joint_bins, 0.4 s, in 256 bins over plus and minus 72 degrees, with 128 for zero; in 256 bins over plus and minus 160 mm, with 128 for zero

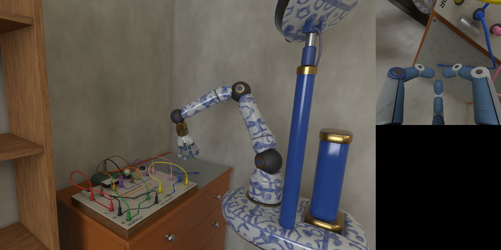R joints 28 28 48 103 -41 77 34, 472 -26 1053, -10 -39 -92, 99 1 -11, 18, tips 0 -17 133, 15 8 133, -15 8 132. Torso joints 573. Base. Camera -158 940 1439, 55 -81 -18, -82 -57 4

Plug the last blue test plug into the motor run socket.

134 140 131 114 124 140 93 33 128 128 128 128 128 128 128 128 128 128 128 128 128
